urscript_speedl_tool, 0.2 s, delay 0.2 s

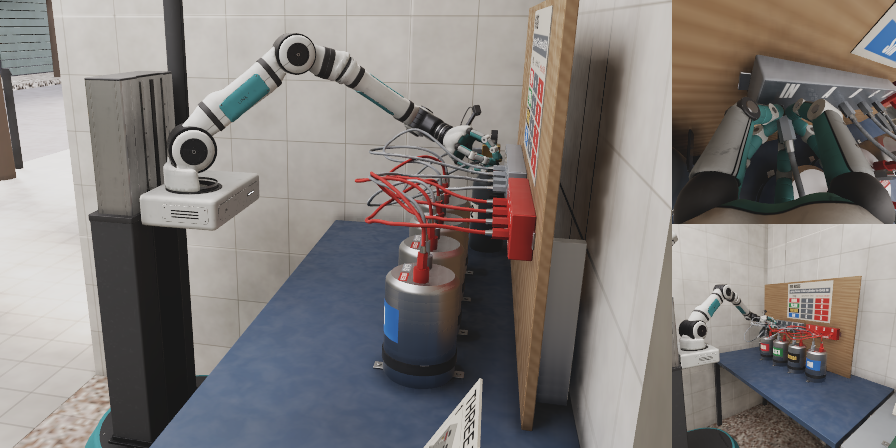R 414 340 1664, 71 32 -63, -69 47 -54, 13, tips 0 -15 145, 15 -3 145, 8 11 144, -8 12 145, -13 -3 144. Base. Camera 635, 0 29 96, 100 0 0

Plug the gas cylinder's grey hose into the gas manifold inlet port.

speedl(in_tool([0.000, 0.000, 0.000, 0.00, 0.00, 0.00]), a=5)
rq_move(255)
set_thumb([0.000, 0.000, 0.000])
set_index([0.000, 0.000, 0.000])
set_middle([0.000, 0.000, 0.000])
set_ring([0.000, 0.000, 0.000])
set_little([0.000, 0.000, 0.000])
set_base([0.000, 0.000, 0.00])
